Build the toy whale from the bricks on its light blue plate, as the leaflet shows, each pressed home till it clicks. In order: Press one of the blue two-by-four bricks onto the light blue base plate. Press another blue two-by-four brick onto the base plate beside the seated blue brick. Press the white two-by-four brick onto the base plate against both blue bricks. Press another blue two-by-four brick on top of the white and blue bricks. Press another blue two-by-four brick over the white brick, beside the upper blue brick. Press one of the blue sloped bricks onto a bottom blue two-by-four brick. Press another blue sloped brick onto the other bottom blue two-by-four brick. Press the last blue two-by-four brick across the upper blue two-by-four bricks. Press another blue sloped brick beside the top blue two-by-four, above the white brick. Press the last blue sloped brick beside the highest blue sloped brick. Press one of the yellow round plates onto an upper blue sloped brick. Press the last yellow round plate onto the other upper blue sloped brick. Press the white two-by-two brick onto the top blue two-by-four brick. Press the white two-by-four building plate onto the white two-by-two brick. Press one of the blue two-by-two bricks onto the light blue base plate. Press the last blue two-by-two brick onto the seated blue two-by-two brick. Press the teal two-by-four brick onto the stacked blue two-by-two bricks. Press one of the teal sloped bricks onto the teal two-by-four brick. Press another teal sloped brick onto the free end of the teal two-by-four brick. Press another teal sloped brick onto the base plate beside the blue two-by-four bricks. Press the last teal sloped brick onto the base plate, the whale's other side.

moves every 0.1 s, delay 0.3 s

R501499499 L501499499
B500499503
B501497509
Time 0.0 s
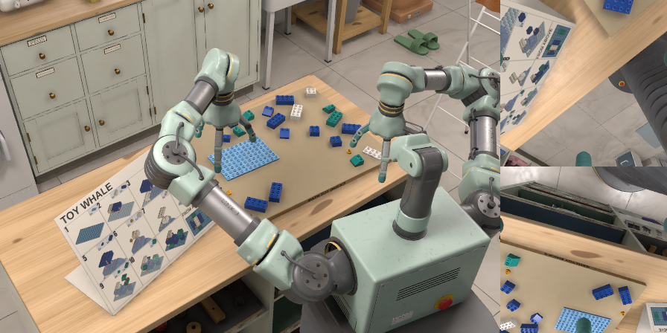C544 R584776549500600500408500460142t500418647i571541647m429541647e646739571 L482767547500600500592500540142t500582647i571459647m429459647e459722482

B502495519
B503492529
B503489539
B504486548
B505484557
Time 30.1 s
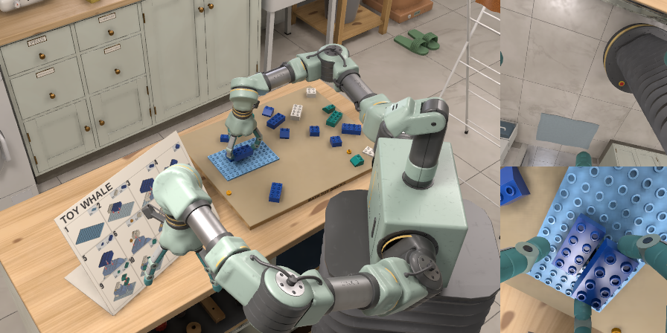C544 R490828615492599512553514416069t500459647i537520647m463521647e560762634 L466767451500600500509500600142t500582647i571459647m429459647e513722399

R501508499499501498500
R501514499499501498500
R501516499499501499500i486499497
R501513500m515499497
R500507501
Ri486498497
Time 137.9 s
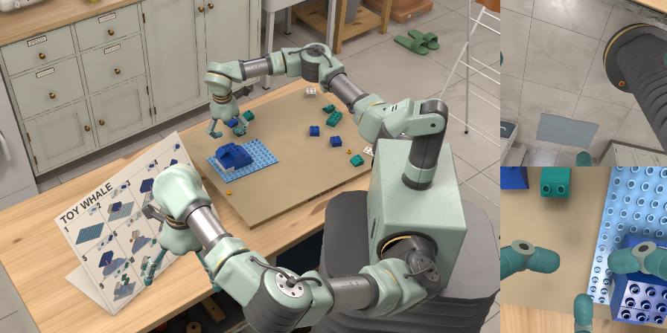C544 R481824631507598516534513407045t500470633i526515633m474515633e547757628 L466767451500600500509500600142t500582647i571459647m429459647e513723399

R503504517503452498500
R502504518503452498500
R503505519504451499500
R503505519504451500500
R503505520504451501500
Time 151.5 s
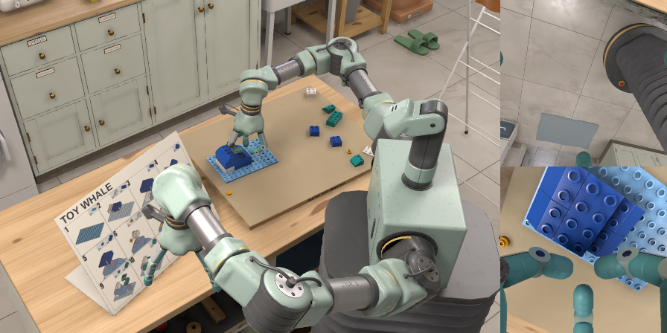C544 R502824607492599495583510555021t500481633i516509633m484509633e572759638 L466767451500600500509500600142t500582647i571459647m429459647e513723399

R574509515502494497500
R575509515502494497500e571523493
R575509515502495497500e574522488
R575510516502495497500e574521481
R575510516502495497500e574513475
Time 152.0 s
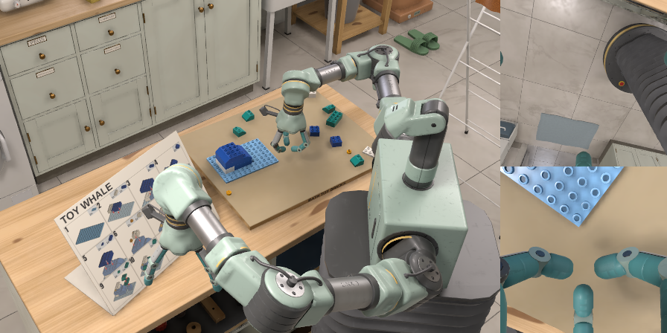C544 R538829615496600497577505563022t500481633i516509633m484509633e604768640 L466767451500600500509500600142t500582647i571459647m429459647e512723399

R571508515502495497500e570507471
R567508514501496498500e565501467
R557507512501497498500e553500469
R544505509
R528502506
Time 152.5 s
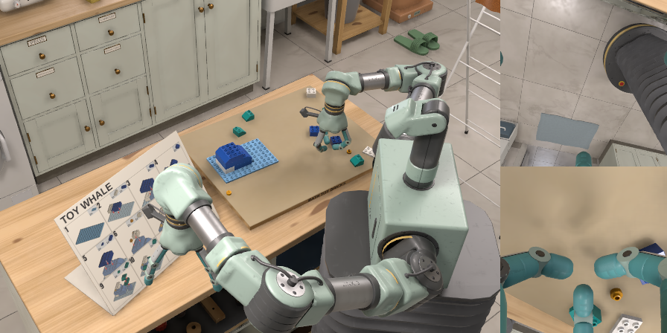C544 R567833622499600499573501568022t500481633i516509633m484509633e637774628 L466767451500600500509500600142t500582647i571459647m429459647e512723399

R514500503
hold
R501499499
hold
hold
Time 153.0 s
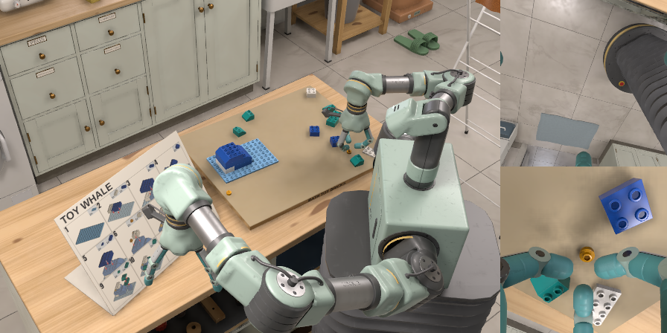C544 R579835625500600499572500569022t500481633i516509633m484509633e649773620 L466767451500600500509500600142t500582647i571459647m429459647e512723399

R501506500
R501514501
R500519501501500500500
R500517500
R500510500
hold
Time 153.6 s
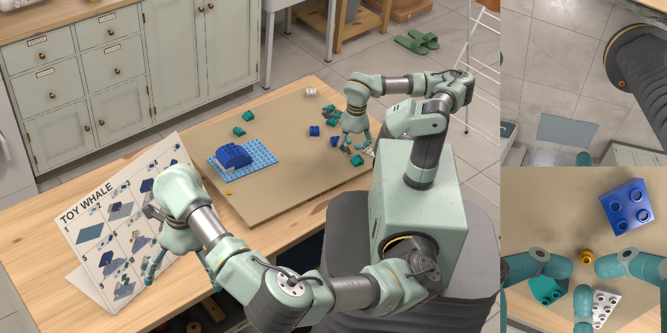C544 R579838625500600500572500569022t500481633i516509633m484509633e649774620 L466767451500600500509500600142t500582647i571459647m429459647e512723399

R501499499
hold
hold
Rt500506500i495497500m505498500
hold
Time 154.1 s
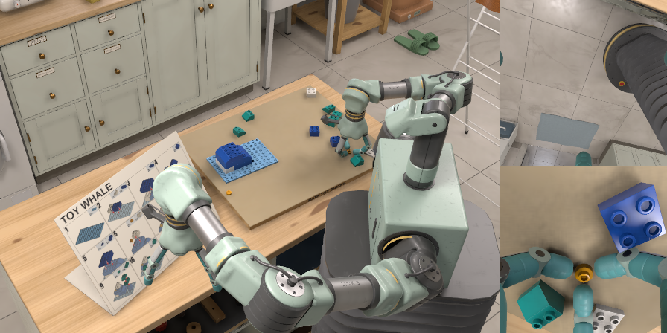C544 R579842625500600500572500569022t500481633i516509633m484509633e649775620 L466767451500600500509500600142t500582647i571459647m429459647e512723399

Rt500505500i495497500m505498500
Rt500504500i495497500m504497500
Rt500500499i498499498m501499499
Rt500502498i496497496m504498497
Rt500503497i495497495m505497496
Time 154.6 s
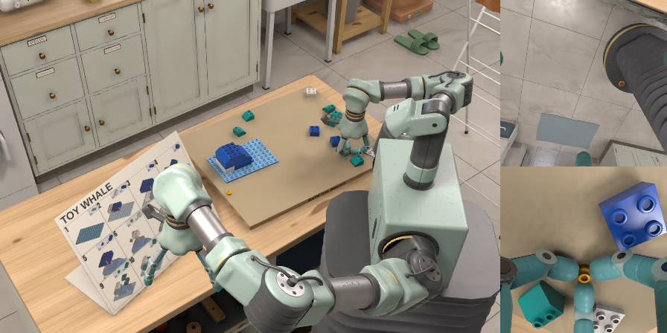C544 R579842625500600500572500569011t500487633i512507634m488507633e649775620 L466767451500600500509500600142t500582647i571459647m429459647e512723399

Ri496498497m504498497
R500494499e499502501
R500484499t500502498e497497502
R492472498e493493507
R480462496t500502499i497498498m503498498e478488517
R461463494i498498499m502498498e458489529
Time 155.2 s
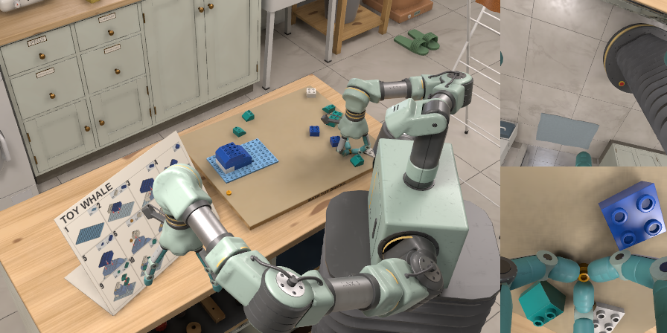C544 R579840625500600500572500569010t500487632i511507632m489507632e649775620 L466767451500600500509500600142t500582647i571459647m429459647e512723399

R444473492t500502499e440492537
R432483490e425496538
R427489489500501500500
R427490489
R428492489
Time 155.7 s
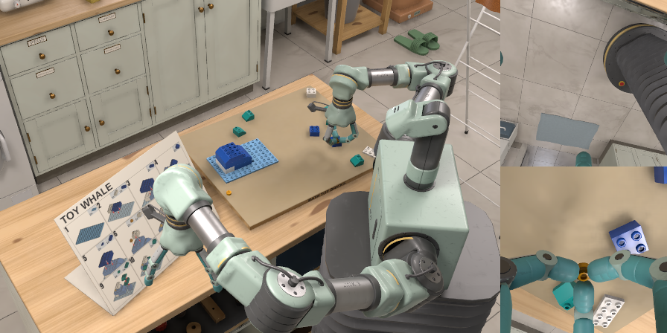C544 R561827623500600500572499569010t500487632i511506633m489507632e630771632 L466768451500600500509500600142t500582647i571459647m429459647e512723400

R428491488500501501500
R427491488
R427491489500501501500
R427491489500501501500
R428491489e427484488
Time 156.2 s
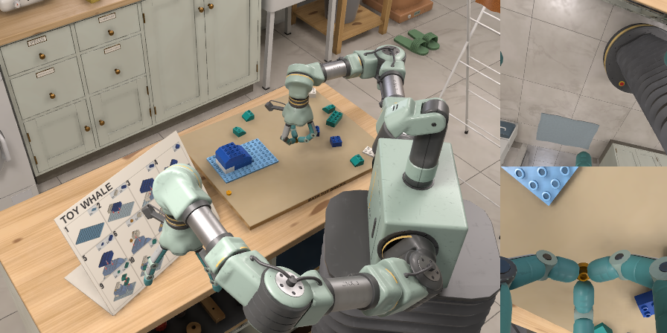C544 R528824618501600500573499568010t500487632i511506633m489507632e595764640 L466767451500600500509500600142t500582647i571459647m429459647e512723399

R428491489500501501500e428485483
R431492490i497498498m502498498
R435494490m502498499
R446499491m502498498
R459503493t500503498m503497498
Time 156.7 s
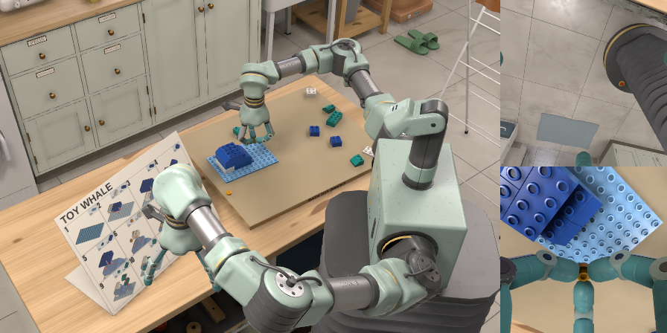C544 R495821614501600500574500567010t500487632i511506633m489507632e563758635 L466767451500600500509500600142t500582647i571459647m429459647e512723399

R476505496
R490503498
R498500499t500502499i498498499m502498499
hold
hold
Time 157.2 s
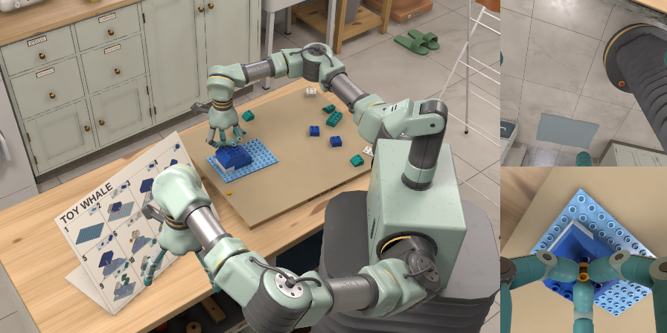C544 R478822611500600500574500567010t500487632i511506632m488506632e547757628 L466767451500600500509500600142t500582647i571459647m429459647e513723399

hold
R501502500500501500500
R501506500
R502506501
R501503501
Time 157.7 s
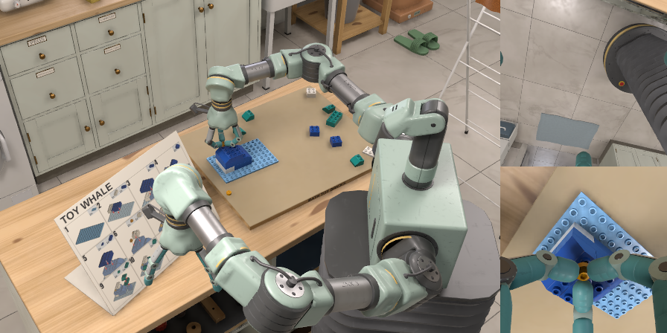C544 R478822611500600500574500567010t500487632i511506633m488506632e547757628 L466767451500600500509500600142t500582647i571459647m429459647e513723399

R501500500t500502498m503499498
R500501499t500503498i497498498
R501501498m504498498
R502501498
Rm504498498
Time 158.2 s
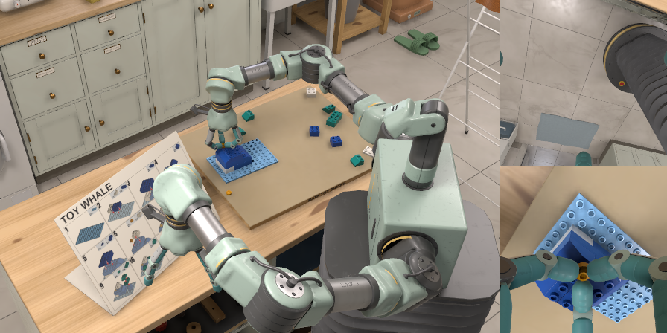C544 R478824612500600500575500566010t500487632i511506632m488506632e547758628 L466767451500600500509500600142t500582647i571459647m429459647e512723399

R503501500
R502501500
R501502499
R501504499
R501506499
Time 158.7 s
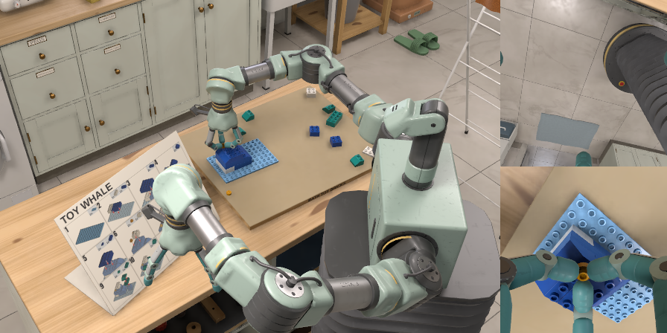C544 R478824612500600500575500566010t500487632i512506632m489506632e547758628 L466767451500600500509500600142t500582647i571459647m429459647e512723399

R501509499
R501511499
R501510500
Ri495498498m504498498
R502505500
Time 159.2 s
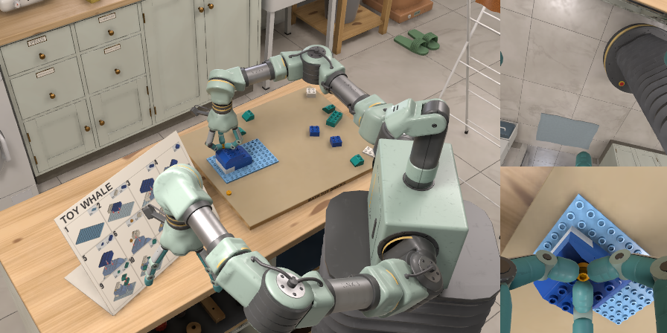C544 R478826612500600500575500566010t500487632i512506631m488506631e547759628 L467767450500600500509500600142t500582647i571459647m429459647e512723399

R502503500
R502501500
R502499500
hold
hold
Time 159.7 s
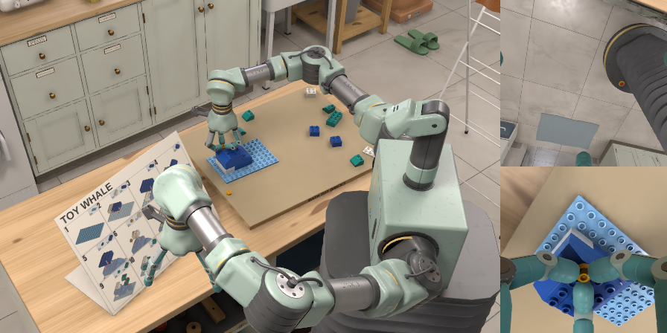C544 R478826612500600500575500566010t500487632i512506631m488506631e547759628 L466768451500600500509500600142t500582647i571459647m429459647e512723399

hold
R501499499t500501499i498499499m502499499
R501498499t500500499i499500500m500500499
R501495499t500498500i501501500m499501500
R502492498t500497500i503502500m497502500
R503488489500501500500t500495500i504503500m496502500
R505486477500504500500t500496501i504502501m497502501
R507490459500509500500i503502501
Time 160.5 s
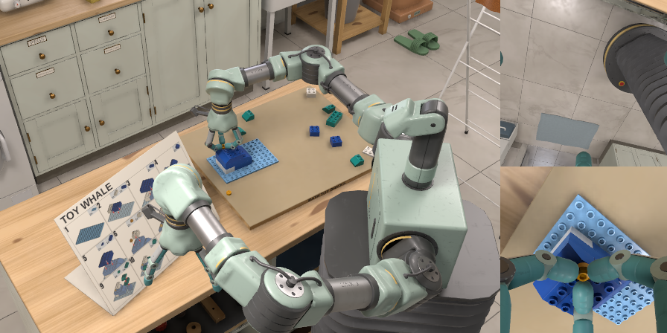C544 R478825612500600500575500566013t500485632i512507632m487507632e547759628 L466767451500600500509500600142t500582647i571459647m429459647e512723399

R508496447500514500500m499501501
R509505439500518500500
R510511438500521500500
R509521446500519500500
R507527458500516500500
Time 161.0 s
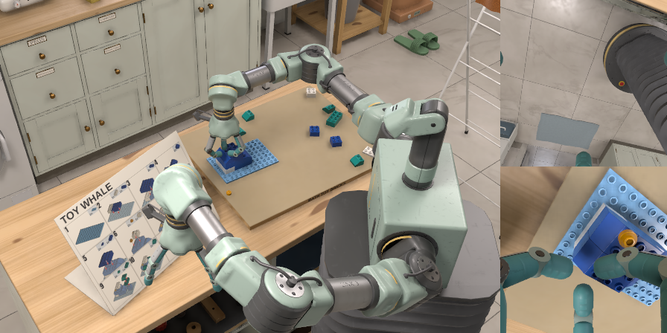C544 R480822595500600500584500555021t500481633i516509633m484509632e544758626 L466767451500600500509500600142t500582647i571459647m429459647e513723399

R505529474500511500500
R503524484
R503514493
hold
hold
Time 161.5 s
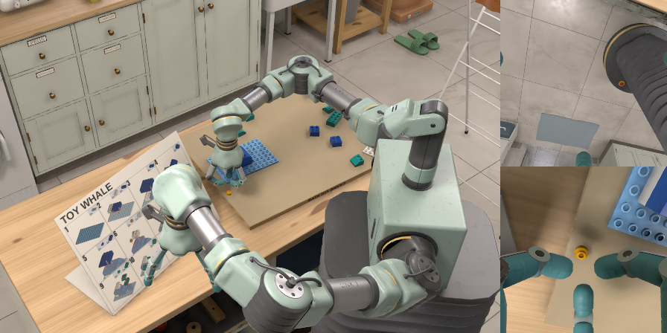C544 R483833578500600500594500535021t500481633i516509633m484509633e537765622 L466767451500600500509500600142t500582647i571459647m429459647e512723399

hold
R501499500500501500500
hold
R500503500
R501510500
R501516501
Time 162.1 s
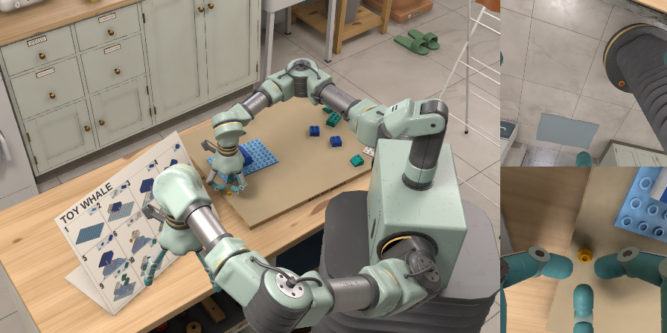C544 R483835577500600500594500534021t500481633i516509633m484509633e537766622 L466767451500600500509500600142t500582647i571459647m429459647e513723399

R502518501
R501513500
hold
R501501499
hold
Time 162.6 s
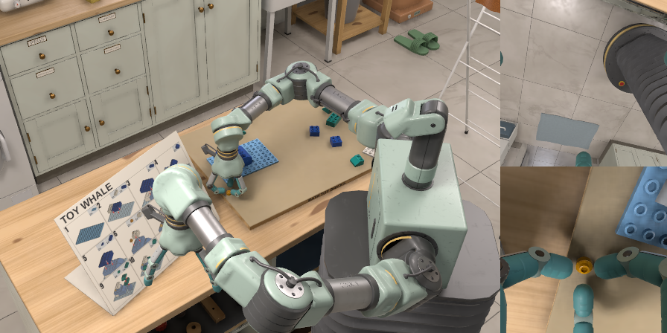C544 R483840578500600500594500534021t500481633i516509633m484509633e537770621 L466767451500600500509500600142t500582647i571459647m429459647e513723399

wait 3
R501499500
hold
hold
Rt500506500i496498500m504498500
hold
Rt500505500i496497500m504498500
Rt500505500i496497500m504497500
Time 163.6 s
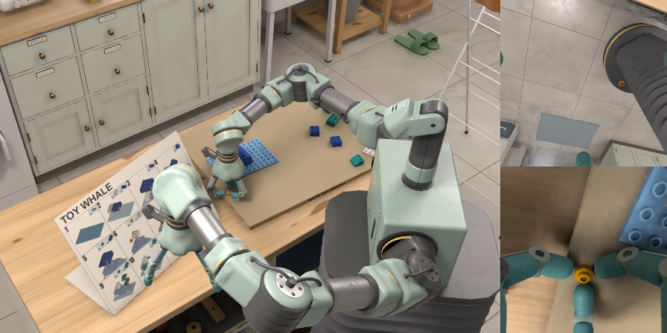C544 R483842577500600500594500534017t500484633i515509633m486508633e537770621 L466767451500600500509500600142t500582647i571459647m429459647e513723399

Rt500500499i499500499m501500499
Rt500501498i497499497m503498497
R501499500t500502497i495498496m505497496
Rm504498497
R501494500m504498498
R501487500
R501475503
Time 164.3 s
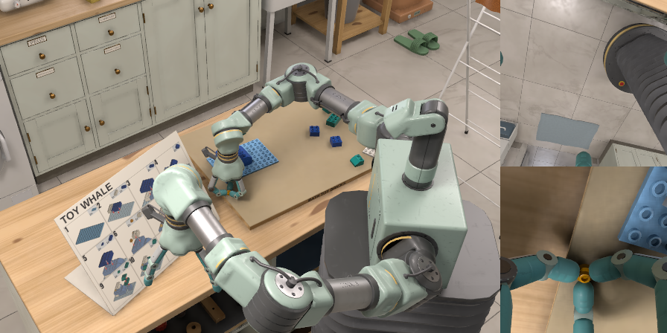C544 R483842578500600500594500534010t500487632i512507632m489506632e537770621 L466767451500600500509500600142t500582647i571459647m429459647e513723399

R501464509499499500500i497497498
R502459521
R503459535500498500500
R504466544500498500500
R504475547500497500500
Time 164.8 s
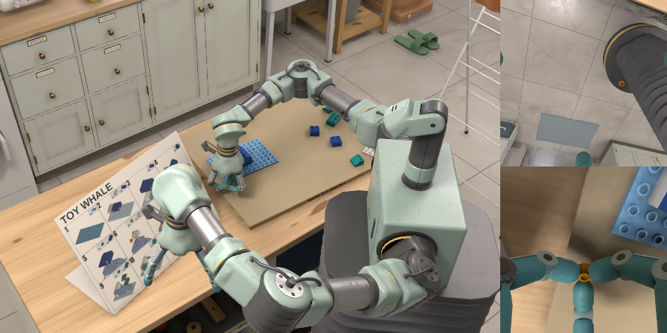C544 R483833579500600500594500535010t500487632i512507632m489506632e539764623 L466767451500600500509500600142t500582647i571459647m429459647e513723399

R503486541
R503496532
R502501520
hold
hold
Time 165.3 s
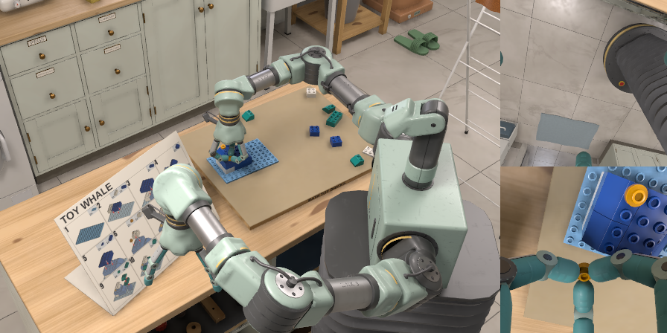C544 R484822598500600499593500538010t500487632i512507632m489506632e548759629 L466767451500600500509500600142t500582647i571459647m429459647e512723399

hold
hold
hold
hold
hold
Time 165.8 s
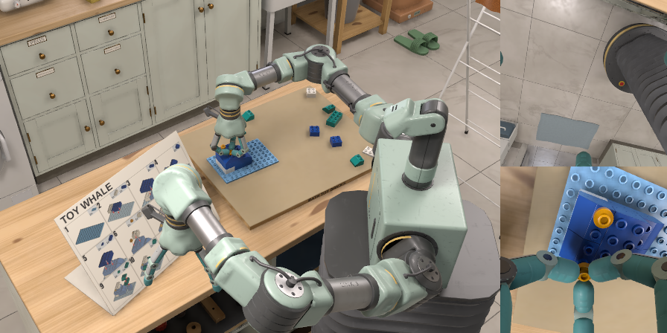C544 R484822602500600499593500538010t500487632i512507632m489506632e550759629 L466767451500600500509500600142t500582647i571459647m429459647e512723399

hold
R500502498
R500505497501500500500
R500506498
R501503499
R501501499
hold
R502500498
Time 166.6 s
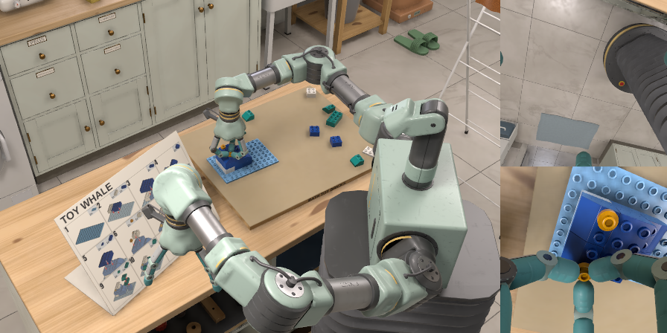C544 R484824601500600500593500538010t500487632i512507632m489506632e549760629 L466767451500600500509500600142t500582647i571459647m429459647e512723399

hold
R503500499
hold
hold
R501501500
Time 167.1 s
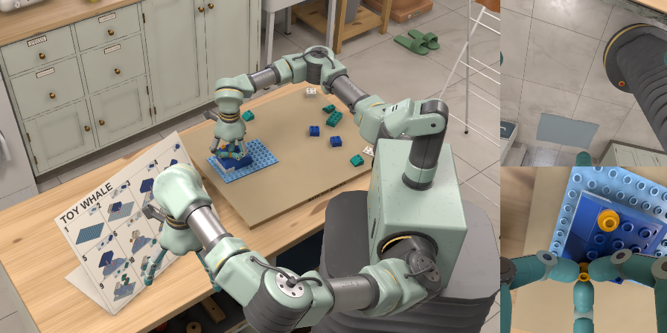C544 R484825601500600500593500538010t500487632i512506632m489506632e549760629 L466767451500600500509500600142t500582647i571459647m429459647e512723399

R501503500t500503499m503497498
R501506499
R501508499
R501508499
hold
R501507500500500500500
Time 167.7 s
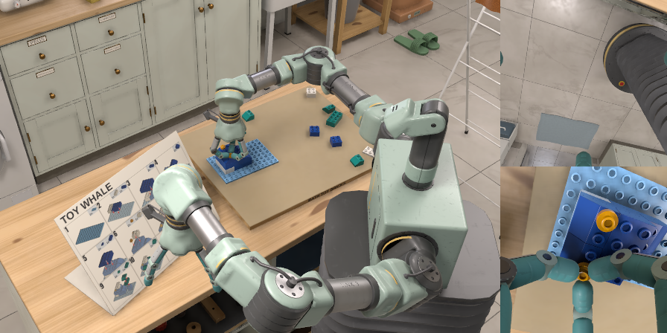C544 R484826601500600500593500538010t500487632i512506632m489506632e549761629 L466767451500600500509500600142t500582647i571459647m429459647e512723399

R501505500
R502503500
R502500500
R502499500
R501498500
